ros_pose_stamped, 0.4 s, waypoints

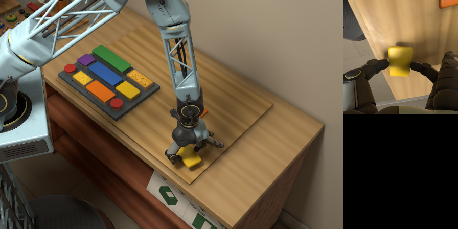R 597 -63 56, 4 0 -100, 97 26 4, 51, tips 0 -41 163, 30 114 166, 0 33 160, -30 117 164. Base. Camera 280 -861 1243, 20 63 -75, 96 -28 2
pose: {position: {x: 0.5970, y: -0.0633, z: 0.0565}, orientation: {x: 0.608, y: 0.793, z: 0.012, w: 0.014}}
gripper: {position: 0.0512}
thumb: {thumb_x: 0.0000, thumb_y: -0.0414, thumb_z: 0.1634}
index: {index_x: 0.0303, index_y: 0.1143, index_z: 0.1658}
middle: {middle_x: 0.0000, middle_y: 0.0331, middle_z: 0.1602}
ring: {ring_x: -0.0303, ring_y: 0.1171, ring_z: 0.1636}
base: {forward: 0.0000, left: 0.0000, turn_left: 0.000}

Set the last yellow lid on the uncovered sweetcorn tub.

pose: {position: {x: 0.5703, y: -0.0194, z: 0.1159}, orientation: {x: 0.608, y: 0.793, z: 0.012, w: 0.013}}
gripper: {position: 0.0476}
thumb: {thumb_x: 0.0000, thumb_y: -0.0397, thumb_z: 0.1630}
index: {index_x: 0.0303, index_y: 0.1181, index_z: 0.1624}
middle: {middle_x: 0.0000, middle_y: 0.0303, middle_z: 0.1593}
ring: {ring_x: -0.0303, ring_y: 0.1187, ring_z: 0.1619}
base: {forward: 0.0002, left: 0.0000, turn_left: 0.001}
